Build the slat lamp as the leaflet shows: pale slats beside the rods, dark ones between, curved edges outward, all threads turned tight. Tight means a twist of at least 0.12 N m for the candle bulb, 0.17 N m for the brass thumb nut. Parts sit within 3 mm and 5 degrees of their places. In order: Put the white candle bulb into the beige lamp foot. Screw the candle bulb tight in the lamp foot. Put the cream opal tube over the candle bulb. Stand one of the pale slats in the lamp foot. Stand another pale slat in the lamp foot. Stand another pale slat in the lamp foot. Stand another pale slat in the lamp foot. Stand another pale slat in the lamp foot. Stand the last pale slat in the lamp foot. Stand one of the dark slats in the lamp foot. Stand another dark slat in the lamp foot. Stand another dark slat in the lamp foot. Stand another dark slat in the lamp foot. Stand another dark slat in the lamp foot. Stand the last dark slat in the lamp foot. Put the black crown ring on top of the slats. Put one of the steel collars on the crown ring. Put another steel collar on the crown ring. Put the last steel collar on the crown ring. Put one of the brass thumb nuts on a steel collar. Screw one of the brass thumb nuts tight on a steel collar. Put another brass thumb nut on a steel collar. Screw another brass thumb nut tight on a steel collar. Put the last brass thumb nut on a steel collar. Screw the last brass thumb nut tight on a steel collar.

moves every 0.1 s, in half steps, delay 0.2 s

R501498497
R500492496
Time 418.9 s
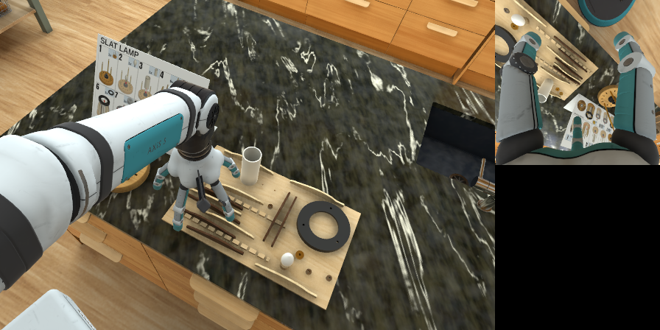C557 R482657335500600500425500566158t500410647i585472647m553573647r447573647l415472647e449551249

R500480496e500482500
R501462497e500464500
R501450497e500456500
R500450496e499458498
R500454496e499458498
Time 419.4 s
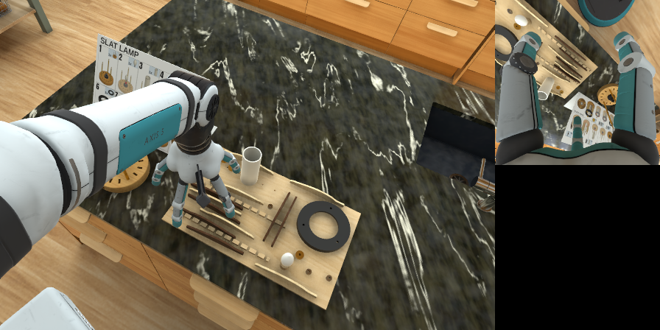C557 R482650335500600500425500566158t500410647i585472647m553573647r447573647l415472647e449545249

R501460497e501458502
R501472497e503462505
hold
hold
hold
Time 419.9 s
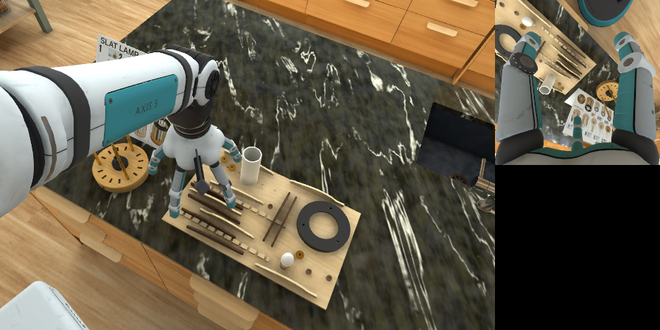C557 R482641335500600500425500566158t500410647i585472647m553573647r447573647l415472647e449535249

hold
hold
R522520482500504500500t500503500i497501500m498498500r502498500l503501500
R546542468498510501500t500506500i494502500m496495500r504495500l506502500
R563558457498516501500t500509500i491503500m495493500r505493500l509503500
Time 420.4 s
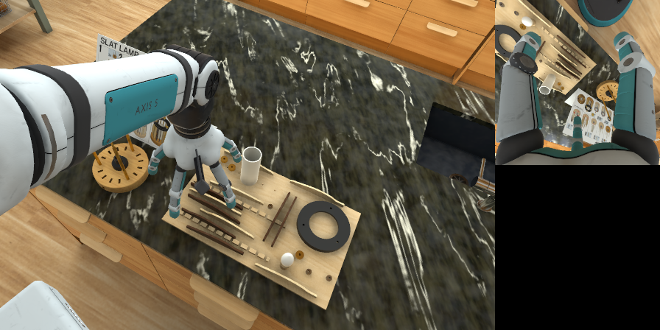C557 R482642335500600500425500566158t500410647i585472647m553573647r447573647l415472647e449535249

R571566453498520501500t500510500i491503500m494492500r506492500l509503500
R574570452496522502500t500509500i490503500m494491500r506491500l510503500
R575570449496524502500t500507500i490503500m494491500r506491500l510503500
R575570449496526502500t500505500i490503500m494491500r506491500l510503500
R575568449496528502500t500505500i490504500m494491500r506491500l510504500
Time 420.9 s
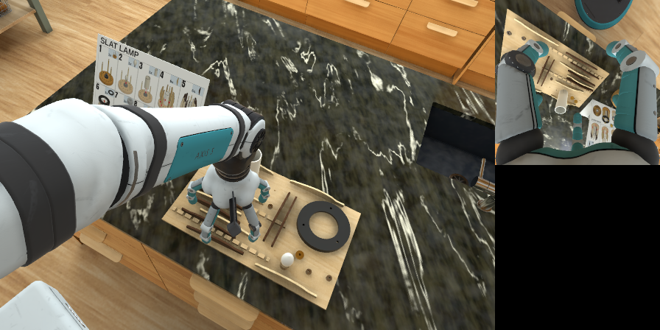C557 R500659324497600498437500578136t500424647i572476647m544561647r456561647l428476647e456538254

R576568451497526499500t500506500i490504500m494491500r506491500l510504500
R576570451497526499500t500507500i490504500m493491500r507491500l510504500
R573568450496524502500t500508500i489503500m493491500r507491500l511503500
R570566452496520502500t500509500i489503500m493491500r507491500l511503500
R560556459498514501500t500509500i489503500m493491500r507491500l511503500
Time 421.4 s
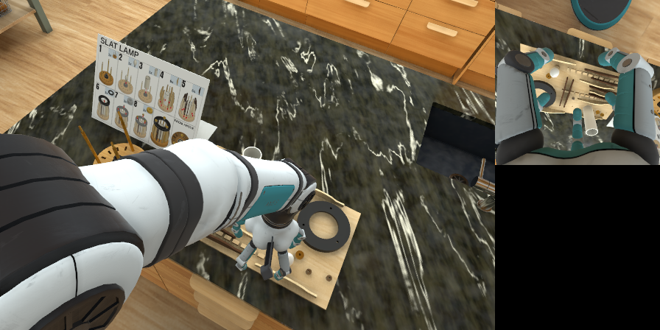C557 R522681309494600495460502592105t500434647i556482647m534547647r466547647l444482647e475546262

R546544468500510500500t500509500i489504500m493490500r507491500l511504500
R526522480t500509500i489504500m493490500r507490500l511504500
Rt500509500i488504500m493490500r507490500l512504500
Rt500510500i488504500m493490500r507490500l512504500
Rt500511500i489503500m495494500r507491500l511503500
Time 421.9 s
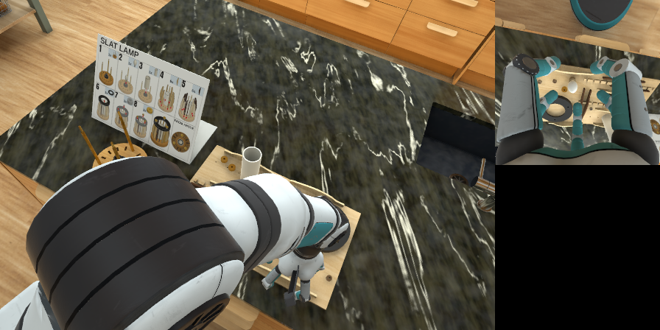C557 R533690302492600495468502595074t500448647i540487647m524533647r476533647l460487647e484551264

Rt500511499i494502499m496495499r504495499l506502499
Rt500511499i496501499m497496499r503496499l505501499
Rt500511500
Rt500502499i494502498m497495498r503495498l506502498
R500496496t500509496i484505493m490486493r510486493l516505493
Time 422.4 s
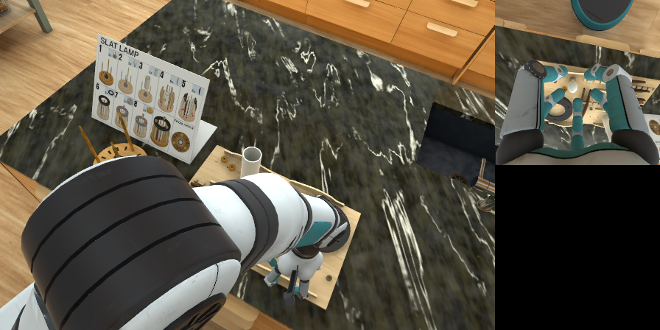C557 R532690303493600495467502595049t500465646i530490646m518525646r482525646l471490646e484551264

Rt500502500i500500501m500500501r500500501l499500500
Ri504499502
Rt500500503
Rt500504499i495502498m497496498r503496498l505502499 B503501500
Rt500501500i502499500m501501500r499502500l499500501 B512504500
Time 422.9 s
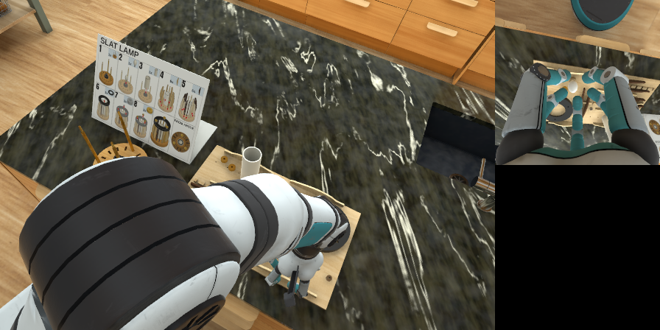C557 R533690302493600495467502595042t500469646i527491646m517523647r484523647l473491646e484551264

R500500500 B523508500
B532510500
Ri502499501 B535511500
B531510500
B520507500
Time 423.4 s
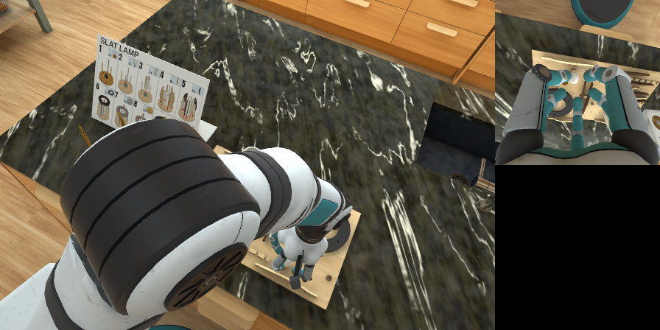C557 R538690315493600495467502595043t500470646i528491646m517523646r483524646l472491646e489551276

B508503500
hold
hold
hold
hold
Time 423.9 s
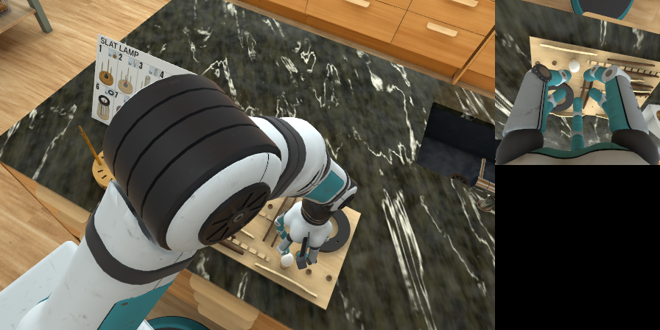C557 R539690319493600495468502595043t500470646i528490646m517524646r483524646l472491646e491551280

hold
hold
hold
hold
hold
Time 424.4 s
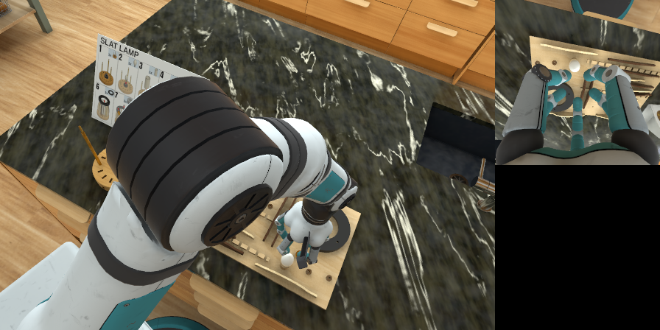C557 R540690320493600495467502595043t500470646i528490646m517524646r483524646l472491646e491551281

hold
R499534498504486491500
R499570498508474480500
R497592499510472479500
R497594499509476482500
R496588497505484488500
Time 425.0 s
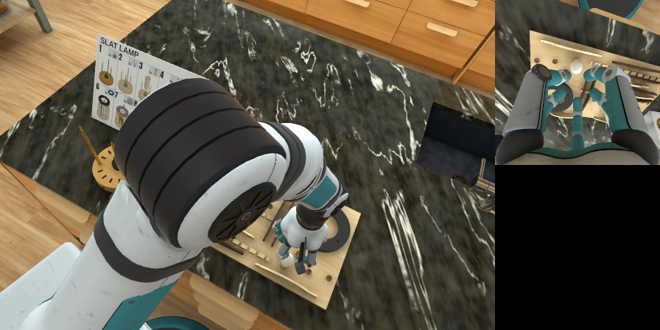C557 R540700320502600498457502590044t500470646i528490646m517524646r483524646l472491646e494555285

R496576497
R499560498
R499544498t500501500i499501500m499499500r501499500l501500500
R498522496t500505500i496502500m497496500r502496500l504501500
R499506498
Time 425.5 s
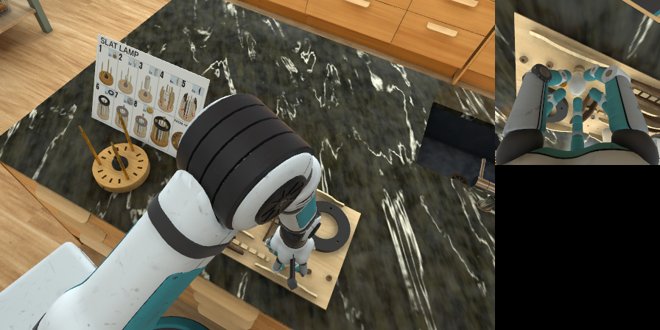C557 R540719320508600501448503586044t500470646i528490646m517524646r483524646l472491646e501565291

Rt500505500i495501500m497496500r503496500l505501500
Rt500505500i495501500m497496500r503496500l505502500
Rt500505500i495501500m497496500r503496500l505502500
Rt500499500i495502500m499500500r500499500l500501500
Rt500502498i497501498m498497498r502497498l504501498
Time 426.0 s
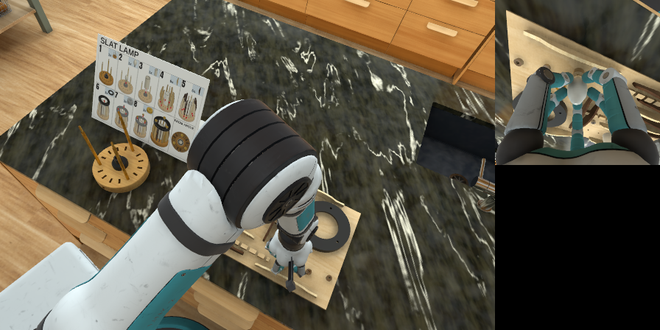C557 R540723320508600502449503586033t500476647i523492647m514519647r485520647l477492647e503567292

Rt500506497i493502496m495493496r505493496l508502496
Rm495492496r506492496l510503496
Rt500505498i495502497m496494497r505494497l507503497
hold
hold
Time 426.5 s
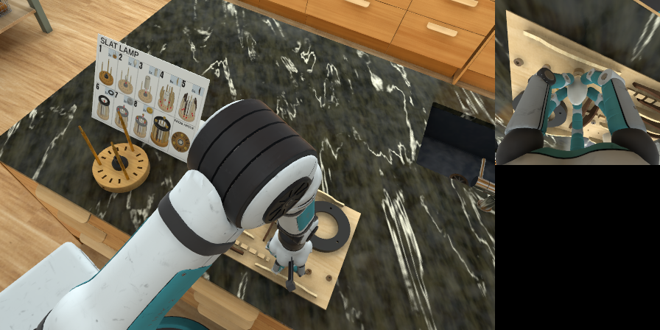C557 R540723320508600502449503586031t500477646i522493646m514519647r486519647l478493647e503567292

R500494496l507502497
R500486496
R499474498
R499462498
R499444498t500505498i494502498m495494497
R499428498l508503496
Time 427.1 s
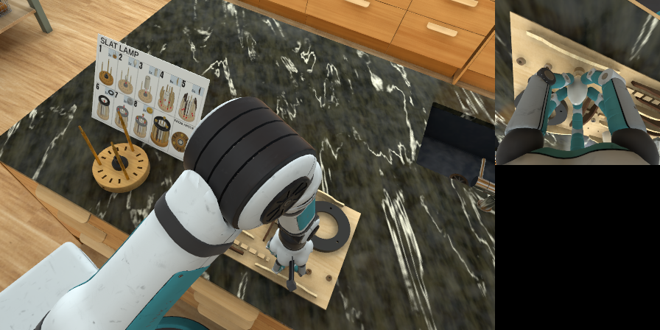C557 R540720320508600502449503586031t500477646i522493646m514519647r486519647l478493647e502565291

R497418499
R488418504500498500500i493502497m495493496r505493496
R458430523500492500500t500506498i492502497m494492496l509503496
R423446543500486500500t500506497i492503496r506492495
R400464555500482500500r505492496
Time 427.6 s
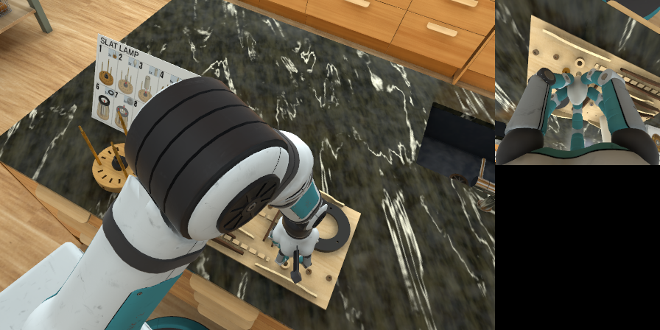C557 R538699321509600502448503585031t500477646i522493646m514519647r486519646l478493647e489551283

R395474559501482502500
R395480559499480503500
R395482557501478502500
R395480557501476502500
R395480557501474502500
